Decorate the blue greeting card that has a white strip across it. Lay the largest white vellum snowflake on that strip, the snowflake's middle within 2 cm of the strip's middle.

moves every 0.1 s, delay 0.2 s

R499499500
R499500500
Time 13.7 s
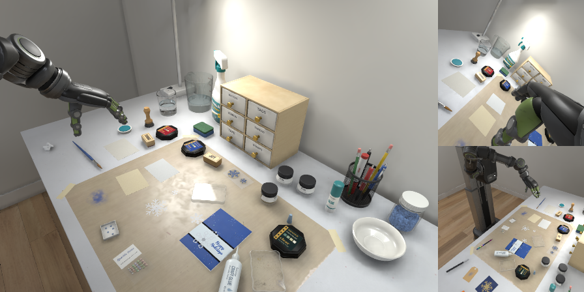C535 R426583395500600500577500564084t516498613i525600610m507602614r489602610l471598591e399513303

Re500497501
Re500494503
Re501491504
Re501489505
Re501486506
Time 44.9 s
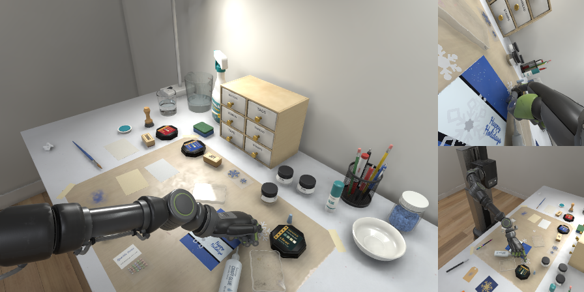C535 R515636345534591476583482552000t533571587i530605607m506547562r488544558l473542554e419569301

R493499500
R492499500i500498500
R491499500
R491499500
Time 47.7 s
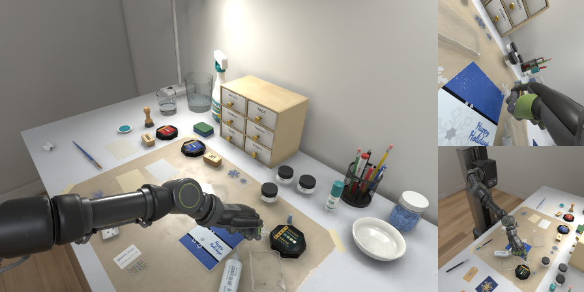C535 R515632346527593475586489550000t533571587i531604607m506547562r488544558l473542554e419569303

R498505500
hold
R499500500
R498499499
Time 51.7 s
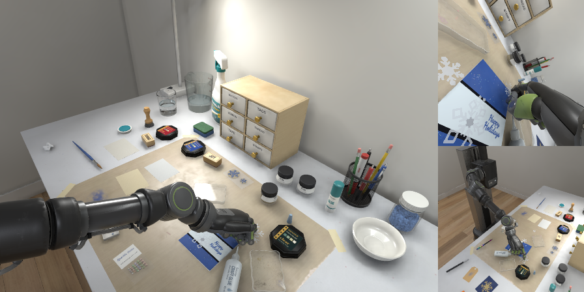C535 R512635345526593475586489550000t533571587i531604607m506547562r488544558l473542554e419566299

R493499500
R489499500
R486498500
R485498500
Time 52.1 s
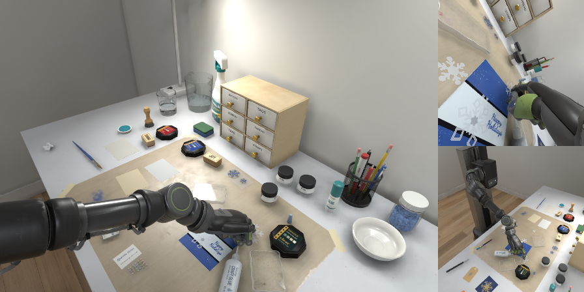C535 R510635345527593475586489550000t533571587i531604607m506547562r488544558l473542554e419566299

R489499500
hold
hold
hold
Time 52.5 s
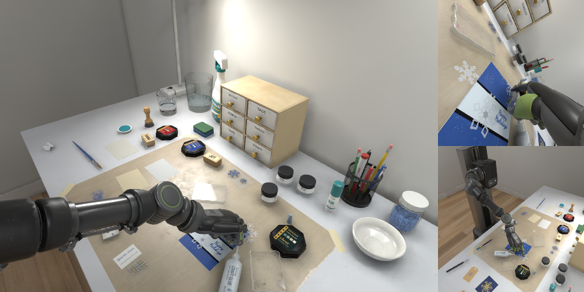C535 R506635345527593475586489550000t533571587i531604607m506547562r488544558l473542554e419562295

hold
hold
R496499499
R493498497i499500501
R490498495
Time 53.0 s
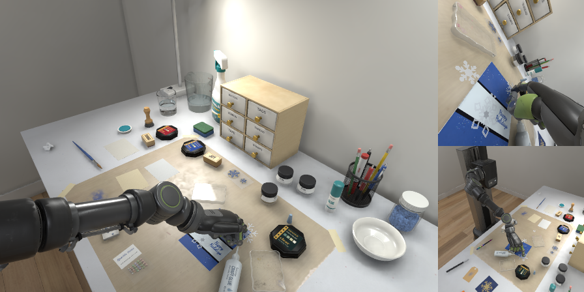C535 R506635345527593475586489550000t533571587i531604607m506547562r488544558l473542554e419562295

R489499494
R491499496i500499500
Ri501500499
hold
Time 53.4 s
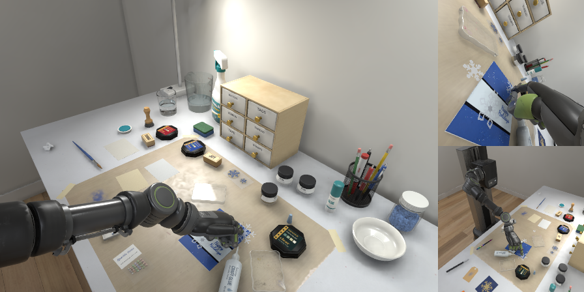C535 R503635344527593475586489550000t533571587i530605608m506547562r488544558l473542554e419560292

hold
hold
R499499500
hold
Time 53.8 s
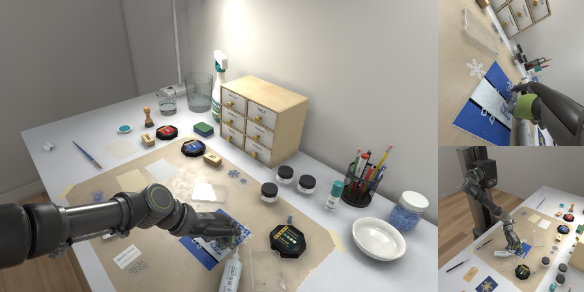C535 R502635343527593475586489550000t533571587i531605607m506547562r488544558l473542554e419559291

hold
R499497500
R499495501
R502495503
R505496505
R506499506
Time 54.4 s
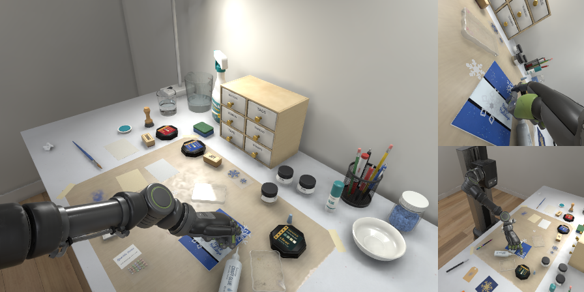C535 R502634343526593475586489550000t533571587i531605607m506547562r488544558l473542554e419559291

R505501505
R502502503
R500501500
R496500497
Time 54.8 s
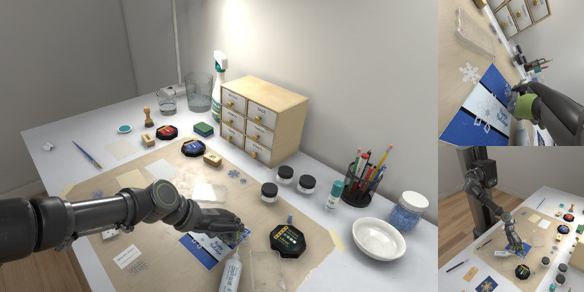C535 R504634345526593475586489550000t533571587i531605607m506547562r488544558l473542554e419560294

R492500494
R489499491
R487499489
R490499492
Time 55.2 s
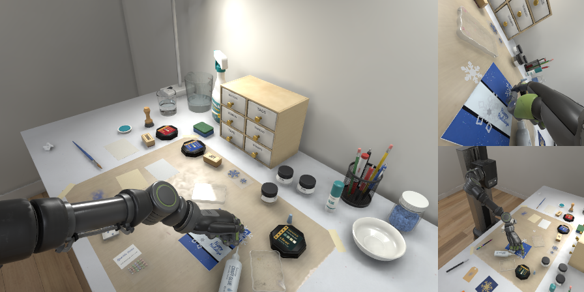C535 R503635344526593475586489550000t533571587i531605607m506547562r488544558l473542554e419560293

R495499497
hold
hold
R499497500
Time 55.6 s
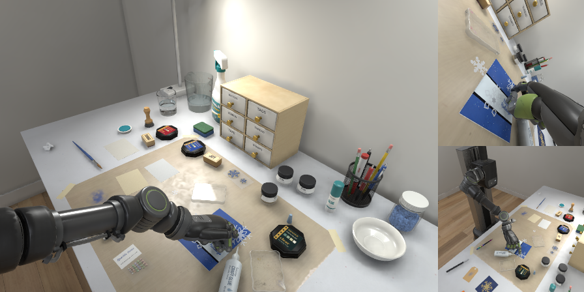C535 R500635341527593475586489550000t533571587i531605607m506547562r488544558l473542554e418558289

R500495500
R504494504
R507496508
R508499510
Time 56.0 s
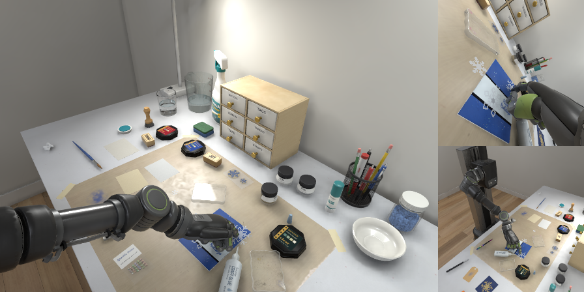C535 R500634341527593475586489550000t533571587i531605607m506547562r488544558l473542554e418558289

R507501508
R503503504
R500503501
R497502498
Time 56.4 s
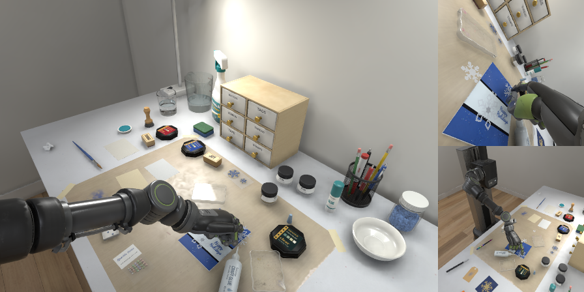C535 R504634344526593475586489550000t533571587i531605607m506547562r488544558l473542554e419560293

R495500496
R492499494i500499501
R492499494
R491499493
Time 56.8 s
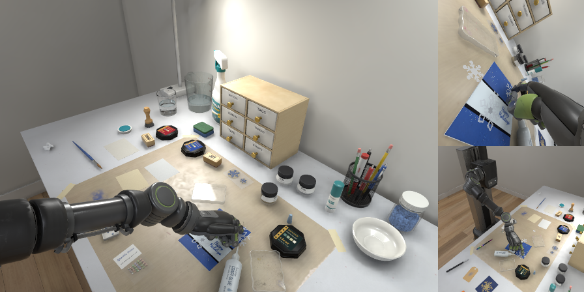C535 R503635344526593475586489550000t533571587i531605606m506547562r488544558l473542554e419560293

R492499494
R494499496
hold
Ri499500500
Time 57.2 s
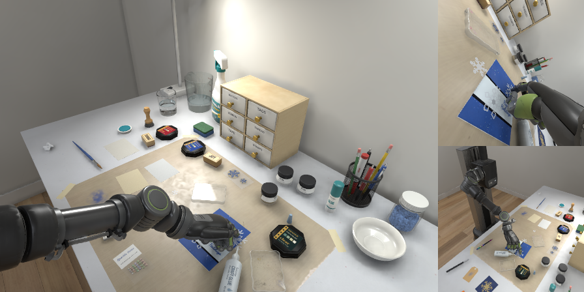C535 R500635342527593475586489550000t533571587i531605607m506547562r488544558l473542554e418558289

hold
hold
hold
R494499496
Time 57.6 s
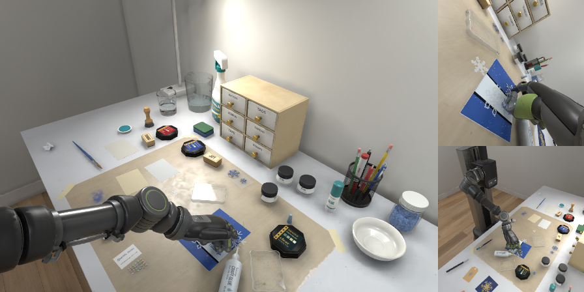C535 R500635341527593475586489550000t533571587i530605607m506547562r488544558l473542554e418558289

R489499492
R486499490i501499500e498499482
R486499492
R487499497
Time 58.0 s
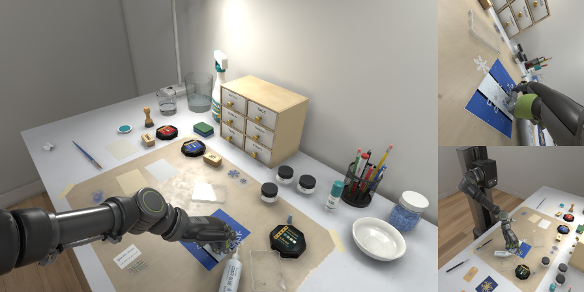C535 R498635340527593475586489551000t533571587i530605607m506547562r488544558l473542554e418557286

R487499500
hold
R496499500
hold
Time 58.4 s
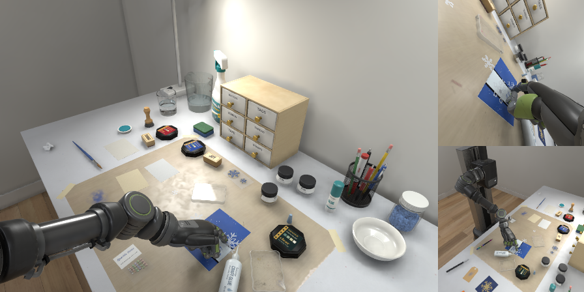C535 R493635338527593476586489550000t533571587i530604607m506547562r488544558l473542554e417557281

hold
hold
hold
hold
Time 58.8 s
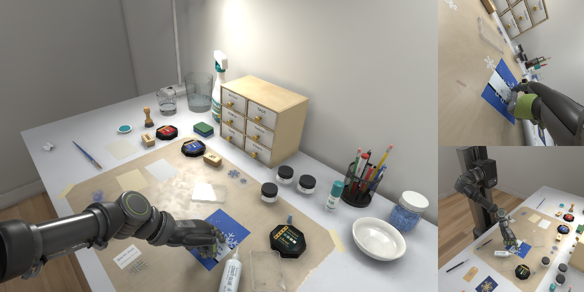C535 R492635338527593475586489550000t533571587i530604607m506547562r488544558l473542554e417557281

R499498500i500499500
R500496500
R504495500
R508496501i500501500
R509499501
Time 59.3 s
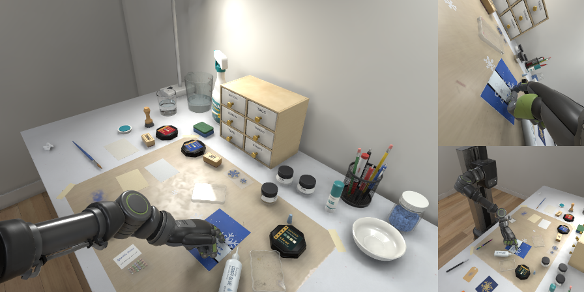C535 R492635338526593475586489550000t533571587i530603607m506547562r488544558l473542554e417556281

R507501501
R504502501
R500502501
R496501500
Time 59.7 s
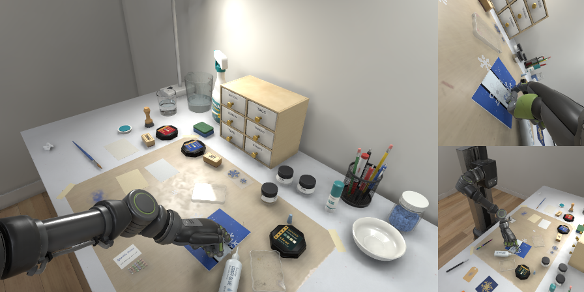C535 R496634338526593475586489550000t533571587i531604607m506547562r488544558l473542554e417557283

R493500499
R492499499
R492499500i500499500
R494499500
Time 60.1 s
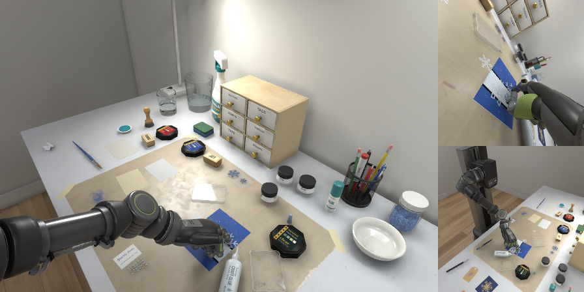C535 R495635338527593475586489550000t533571587i530605607m506547562r488544558l473542554e417557283

hold
hold
Ri500499501
hold
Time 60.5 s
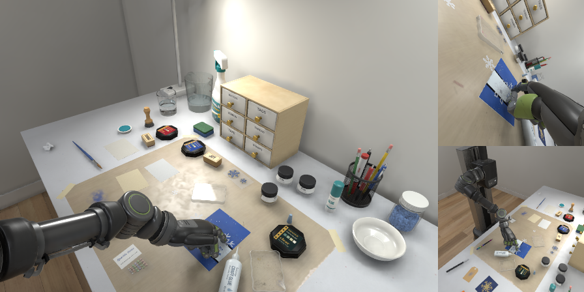C535 R493635338527593475586489550000t533571587i530604607m506547562r488544558l473542554e417557282

R498499501
R495500500
R492500500
R489499500
R490499500
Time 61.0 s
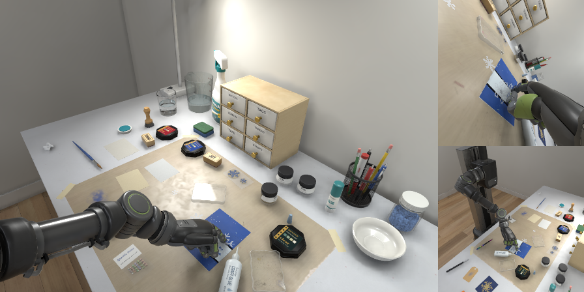C535 R492635338527593475586489550000t533571587i530604607m506547562r488544558l473542554e417556281

Ri501500500
hold
hold
hold
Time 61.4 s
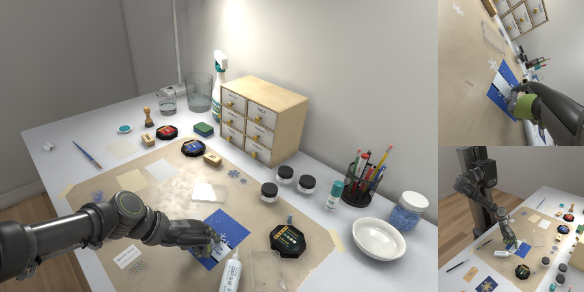C535 R489635338527593475586489550000t533571587i530604607m506547562r488544558l473542554e416556279

R497500501
R495500501i500500499
R494500501
R494500501i500499500
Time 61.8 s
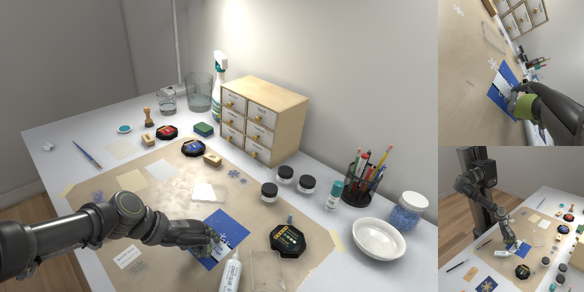C535 R489635338527593475586489550000t533571587i531605607m506547562r488544558l473542554e416556279

hold
hold
Ri500498501
hold
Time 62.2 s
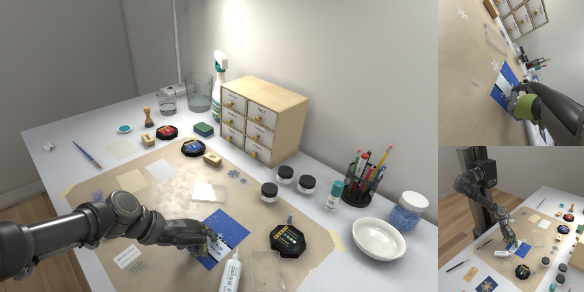C535 R487635339527593475586489550000t533571587i530605606m506547562r488544558l473542554e416556279

hold
R499490500
R498481500
R493470499
R485466498i500501500e492495479
R475461495e488496471
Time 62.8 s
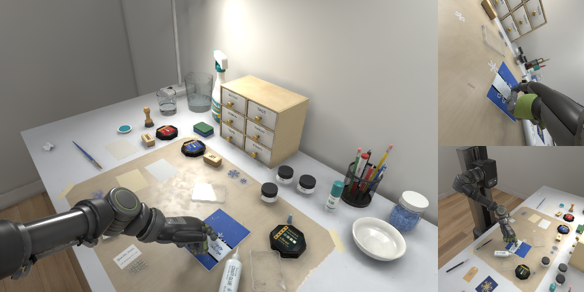C535 R487632338527593475586489550000t533571587i530603607m506547562r488544558l473542554e416555278

R467460494
R464459493
R465462494
R472469495
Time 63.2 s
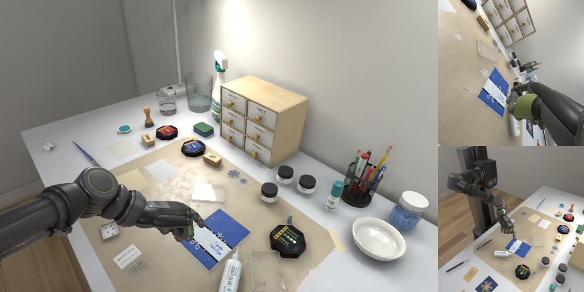C535 R479618337527593476586489550000t533571587i530604607m506547562r488544558l473542554e411553267

R479477496
R488488498
hold
R499499500
